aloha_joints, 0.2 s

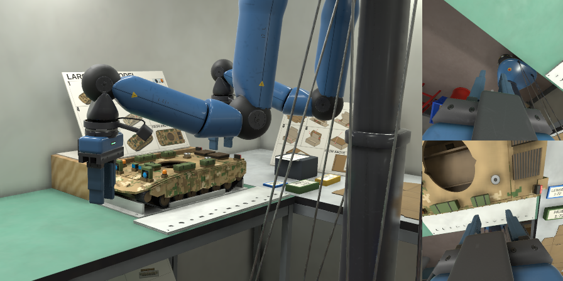R joints -13 -3 114 0 -110 21, 401 -142 161, 1 0 -100, -15 -99 0, 57. L joints 54 -3 112 0 -109 -38, 277 482 154, 0 0 -100, 28 -96 0, 32. Torso joints 815. Base. Camera -486 1229 444, 55 -82 -16, -83 -56 3
[0.939, -0.053, 1.963, 0.003, -1.907, -0.655, 0.34, -0.226, -0.055, 1.987, -0.002, -1.927, 0.371, 0.60, 0.815, 0.000, 0.000, 0.000]

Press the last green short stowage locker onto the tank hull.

[0.938, -0.051, 1.962, 0.002, -1.909, -0.654, 0.69, -0.160, -0.181, 2.131, -0.003, -1.949, 0.306, 1.00, 0.815, 0.000, 0.000, 0.000]
